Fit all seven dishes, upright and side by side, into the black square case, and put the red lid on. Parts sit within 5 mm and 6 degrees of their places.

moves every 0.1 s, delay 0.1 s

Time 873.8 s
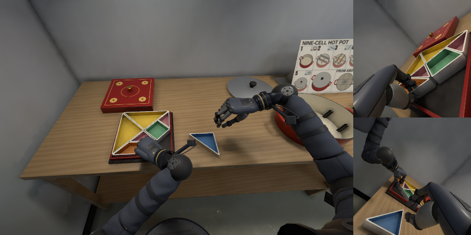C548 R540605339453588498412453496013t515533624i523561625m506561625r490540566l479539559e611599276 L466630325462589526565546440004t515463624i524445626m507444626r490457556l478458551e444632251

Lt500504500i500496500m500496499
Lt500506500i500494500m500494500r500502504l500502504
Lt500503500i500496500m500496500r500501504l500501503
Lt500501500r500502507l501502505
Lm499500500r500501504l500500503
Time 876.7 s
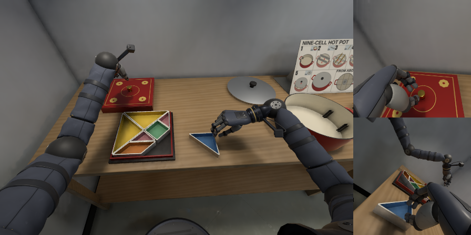C548 R540621339453588498412453496016t515531624i524562625m506562625r490540566l479539559e609605272 L432597412520590537562518424014t515468624i524439626m506439626r490459566l479461560e420589302

L492499520
L495501510501500499500
hold
hold
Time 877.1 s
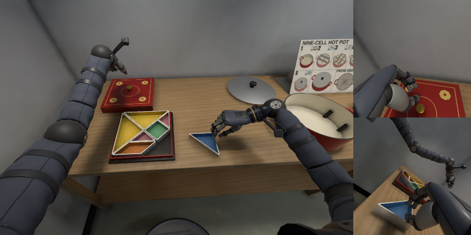C548 R540621339453588498412453496016t515531624i524562625m506562625r490540566l479539559e609605272 L428596422525589538561516422014t515468624i524439626m506439626r490459566l479461560e423580307

hold
hold
R500508500
R500516500
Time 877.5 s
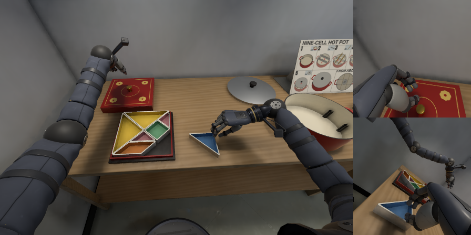C548 R540621339453588498412453496016t515531624i524562625m506562625r490540566l479539559e609605272 L428596422525589538561516423014t515468624i524439626m506439626r490459566l479461560e423580307

R500519500
R500518500
R500515500
R499510500
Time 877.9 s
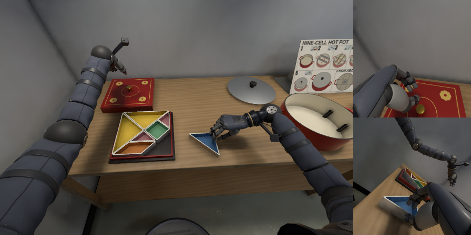C548 R540629339453588497412453496016t515531624i524562625m506562625r490540566l479539559e607607271 L428596422525589538561516423014t515468624i524439626m506439626r490459566l479461560e423580307

R499505500
R500502500
hold
Rt500504500i500496500m500495500
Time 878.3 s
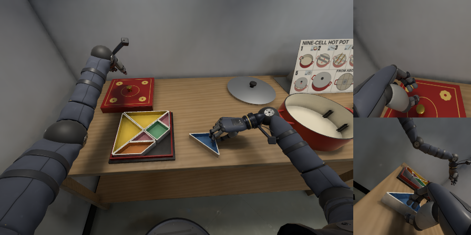C548 R540632339453588498412453496016t515531624i524562625m506562625r490540566l479539559e606608270 L428596422525589538561516423014t515468624i524439626m506439626r490459566l479461560e423580307

hold
Rt500504500i500495500m500495500
Rt500504500i500495500m500495500
Ri500495500m500495500
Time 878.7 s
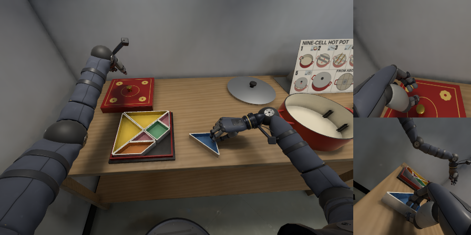C548 R540632339453588498412453496007t515535624i524558625m506557625r490540566l479539559e606608270 L428596422525589538561516423014t515468624i524439626m506439626r490459566l479461560e423580307

Rt500504500i500495500m501500500
Rt500501500i499498500m500499499
Rt500506498i499497499m500496498r500500499l500500499
Rt501511496i498495497m499493497r500500497l500500497
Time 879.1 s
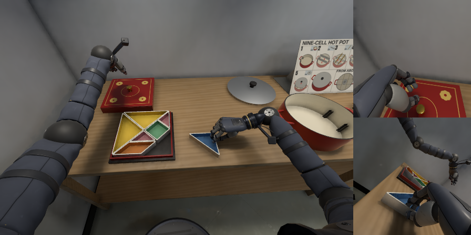C548 R540632339453588498412453496002t515538624i524555626m506555625r490540566l479539559e606608270 L428596422525589538561516423014t515468624i524439626m506439626r490459566l479461560e423580307

Rt501513495i498493497m499492497l501500497
R500498500r500500497
R500495500t501513496r500500497l501501498
R500490500l500500498
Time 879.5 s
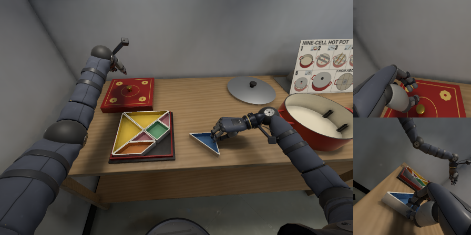C548 R540632339453588498412453496000t515539624i523554625m506554625r490540562l479539556e606608270 L428596422525589538561516423014t515468624i524439626m506439626r490459566l479461560e423580307

R500485500i499493497r500500497l500500498
R500480500m500493496r500500497l500500498
R500477499500500501500
R500478500r500501498l500501498
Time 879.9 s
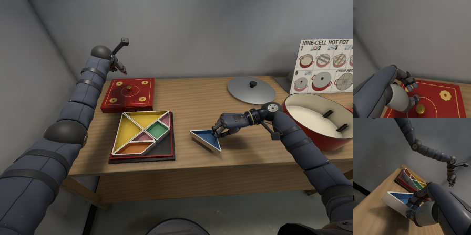C548 R540624339453588498412453496000t515539624i524554625m506554625r490540559l479540553e607606271 L428596422525589538561516423014t515468624i524439626m506439626r490459566l479461560e423580307

R500483500
R500489500
Ri499494498r499501499l500501499
hold
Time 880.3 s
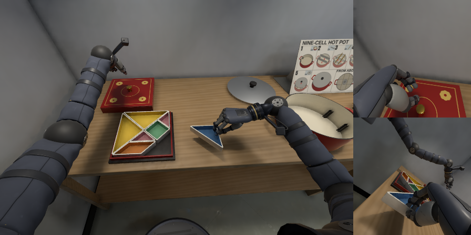C548 R540618339453588498412453496000t515539624i524554625m506554625r490541557l479541552e609604273 L428596422525589538561516423014t515468624i524439626m506439626r490459566l479461560e423580307

R500499499
Rt501513495r500501499
R499495500500502500500
R499488499500506500500
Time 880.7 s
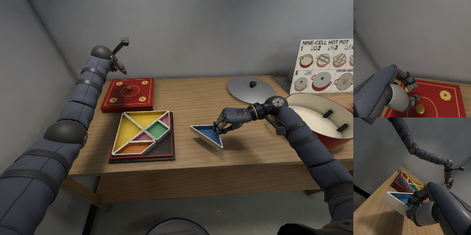C548 R540618339453588498412453496000t515539624i524554625m506554625r490542556l478541551e609604273 L428596422525589538561516423014t515468624i524439626m506439626r490459566l479461560e423580307

R493485497500511500500
R483486493501515500500
R475490490501517500500 L500499499
R473493489500518500500
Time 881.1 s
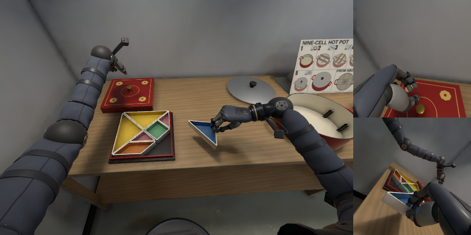C548 R535612337454589507412453512000t515539624i524554625m506554625r490542556l478541551e611603268 L428596422525589538561516423014t515468624i524439626m506439626r490459566l479461560e422580307

R473496490500518501500
R473498490501519501500
R474499490501519500500
R474499490500518500500
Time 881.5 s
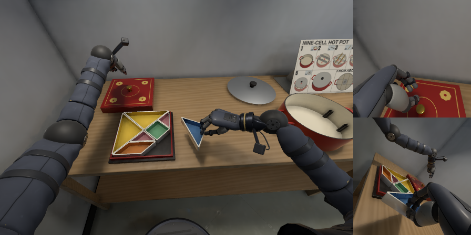C548 R523611334458589520419454537000t515539624i524554625m506554625r490542556l478541551e613604261 L428596422525589538561516423014t515468624i524439626m506439626r490459566l479461560e423580307

R474499494500518501500
R474499501501519501500
R472499506501519500500
R469499509500519500500
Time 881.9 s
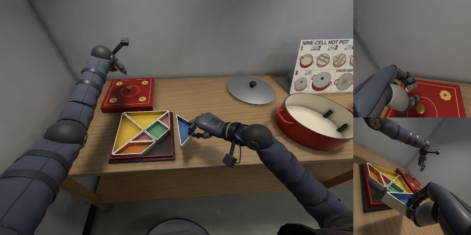C548 R511611333464588531433453557000t515539624i524554625m506554625r490542556l478541551e603615260 L428596422525589538561516423014t515468624i524439626m506439626r490459566l479461560e423580307

R467499505500519500500
R466500498501519499500
R466500490501519499500
R468500484500518499500e443515489
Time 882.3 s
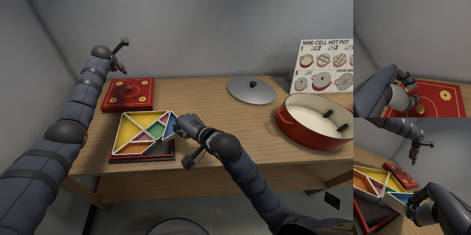C548 R495611333476588540455453576000t515539624i524554625m506554625r490542556l478541551e569631260 L428596422525589538561516423014t515468624i524439626m506439626r490459566l479461560e423580307

R473501479500518499500e460507494
R480503476501519499500e473503497
R484506477501519499500e477502498
R484509481500518500500e474501495
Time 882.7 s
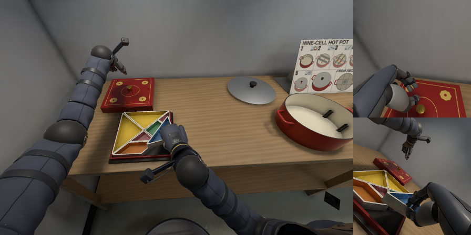C548 R486612323489588546478453585000t515539624i524554625m506554625r490542556l478541551e554633258 L428596422525589538561516423014t515468624i524439626m506439626r490459566l479461560e423580307

R487512488500515500500
R493514495500511499500
R498512498500507499500
hold
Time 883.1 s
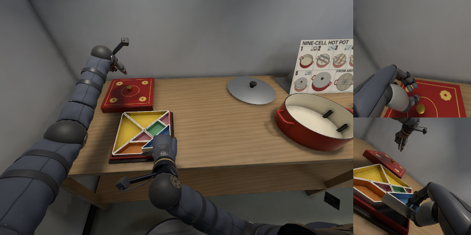C548 R482618320498588547493453588000t515539624i524554625m506554625r490542556l478541551e547634254 L428596422525589538561516423014t515468624i524439626m506439626r490459566l479461560e423580307

hold
hold
R501502500501500500500
R502505500501500501500
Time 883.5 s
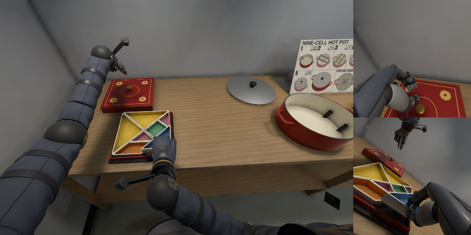C548 R482619320498588547494453588000t515539624i524554625m506554625r490542556l478541551e548634253 L428596422525589538561516423014t515468624i524439626m506439626r490459566l479461560e423580307

R501507500
R500508500
R498508502
R497507503
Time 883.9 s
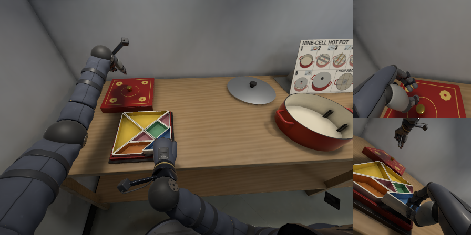C548 R482622321497588547494453588000t515539624i524554625m506554625r490542556l478541551e550634252 L428596422525589538561516423014t515468624i524439626m506439626r490459566l479461560e423580307

R498508502
R500509500
R500509499
R500508500t502513495i498493497r500501499
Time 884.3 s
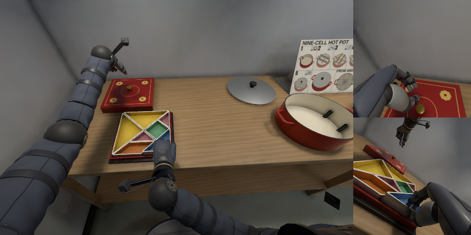C548 R482626321497588547494453588000t515539624i524554625m506554625r490542556l478541551e551634251 L428596422525589538561516423014t515468624i524439626m506439626r490459566l479461560e423580307

R500505500
hold
hold
hold
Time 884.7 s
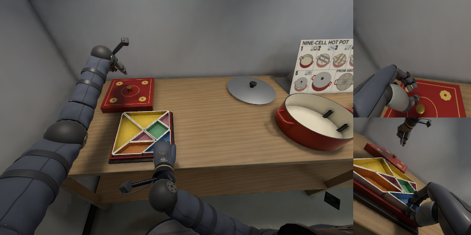C548 R482628321497588547494453588000t515539624i524554625m506554625r490543556l478541551e552634251 L428596422525589538561516423014t515468624i524439626m506439626r490459566l479461560e423580307

R500500499
R500500498t501510497i499495498m500495498
Rt500503499i500498499m500498499
Rt500499500i500501500m500501500
Rt500498500i500502500m500502500
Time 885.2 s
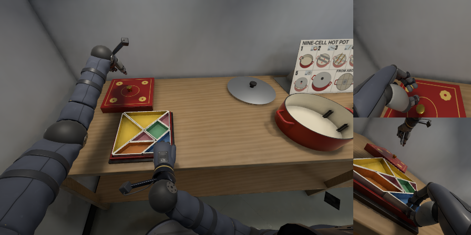C548 R482628321497588547494453588001t515539624i524555625m506555626r490543556l478541551e552634250 L428596422525589538561516423014t515468624i524439626m506439626r490459566l479461560e423580307

Rt500496500i499503500m500503499
Rt500495500i500503499m500503499
Rt500495500i500503500m500503500
Rm500503500r500499502l500499501
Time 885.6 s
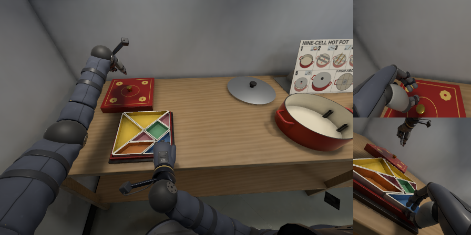C548 R482628321497588547494453588007t515536624i524558625m506558625r490543556l478541551e552634250 L428596422525589538561516423014t515468624i524439626m506439626r490459566l479461560e423580307

R500499500i500502500r500498504l500499503 L500501500t500504500i500496500m500496500
R501491501i500501500r500498507e499500506 L500508500500501500500t500512500i500488500m500488500
R503480501t500500501l501499505 L500517501500503500500t500514500i500486500m500486500
R505469502500499500500 L499527501500504500500
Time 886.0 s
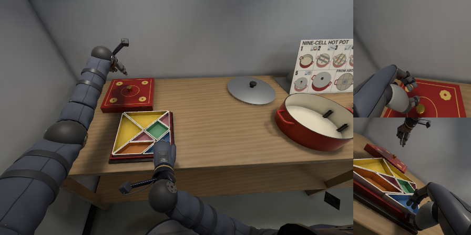C548 R482626321497588547494452588013t515533624i524561625m506561625r490541560l478540554e552634252 L428598422525589538561516422023t515472624i524434626m506434626r490459566l479461560e423581307

R508461504r500500502l500500503 L499532500500505500500
R513458507500498500500r500500502l500500502e487496521 L500528500500505500500
R517457513501497500500r500500502l500500502 L500519500
R520463524r500500502 L500510500500501500500
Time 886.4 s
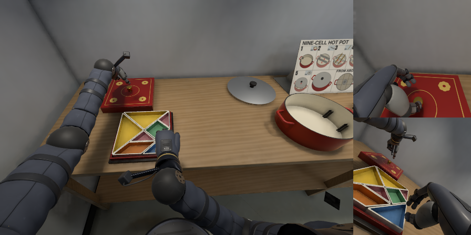C548 R487608324496588548492452587013t515533625i524561625m506561625r490540564l478540558e546633261 L428611422528589536555516418043t514482624i524424626m506424626r490459566l479461560e423585305

R521471532500498500500
R525479535500497500500l500499501e511491530
R532485535501497500500e534488536
R538489532501498500500e552484536
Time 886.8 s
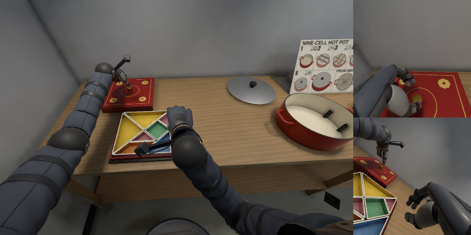C548 R497596338494588548488452587013t515533625i524561625m506561625r490540566l478539560e551628275 L428613422528589535554516417043t514482624i524424626m506424626r490459566l479461560e423586305

R542491528501498501500e551486522
R544491524501498501500e543490507
R545492520500498500500
R546492517500498500500
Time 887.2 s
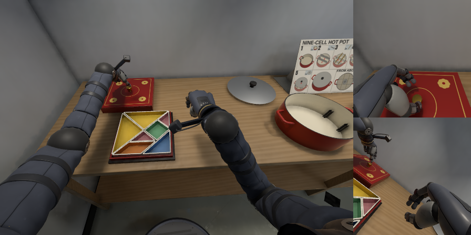C548 R513592348492587548486451586013t515533625i524561625m506561625r490540566l478539560e567624281 L428612422528589535554516417043t514482624i524424626m506424626r490459566l479461560e422586305

R547493514501498500500
R549493510501498500500
R550492505500497500500
R549491500500497500500
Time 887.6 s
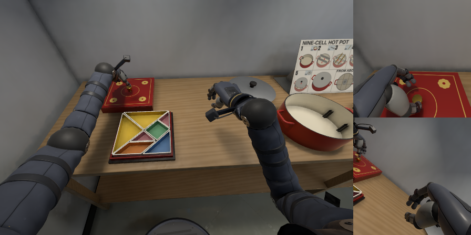C548 R537588355490587548482451585013t515533625i524561625m506561625r490540566l478539560e588619275 L428612422528589535554516417043t514482624i524424626m506424626r490459566l479461560e422586305

R548490497501498500500
R548490495501498500500
R547490497500497500500
R544490504500497500500
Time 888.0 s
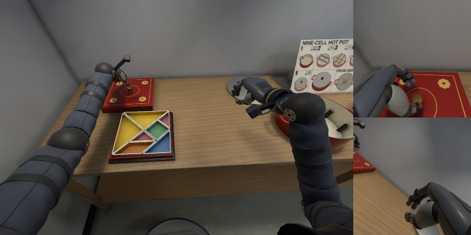C548 R559584354488587549479450584013t515533625i524561625m506561625r490540566l478539560e602613266 L428612422528589535554516417043t514482624i524424626m506424626r490459566l479461560e422586305

R539491511500498500500
R530494512500499500500
R521495509
R511497504
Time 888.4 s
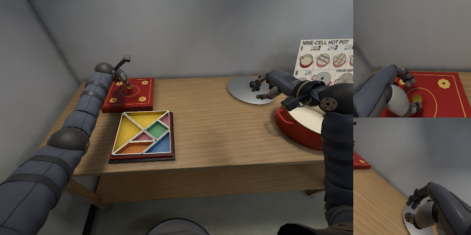C548 R574581358486586548476450583013t515533625i524561625m506561625r490540566l478539560e608609264 L428612422528589535554516417043t514482624i524424626m506424626r490459566l479461560e422586305

hold
hold
hold
hold
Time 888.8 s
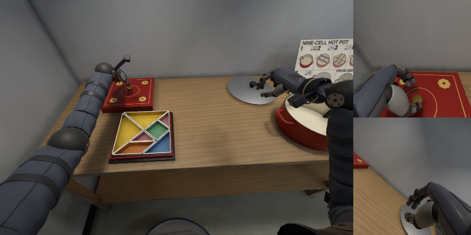C548 R576580358486586548476450583013t515533625i524561625m506561625r490540566l478539560e608609264 L428612422528589535554516418043t514482624i524424626m506424626r490459566l479461560e423586305

L501508500
L501517500
L500520500
L500518500
L500515500
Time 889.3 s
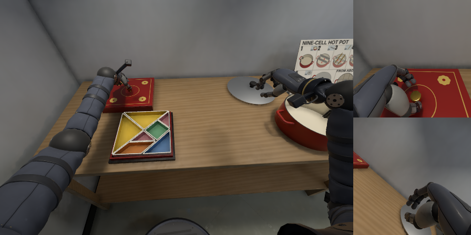C548 R576580358486586548476450583013t515533625i524561625m506561625r490540566l478539560e608609264 L428619422528589535554516417043t514482624i524424626m506424626r490459566l479461560e424587304

L500510500
L500505500
hold
hold
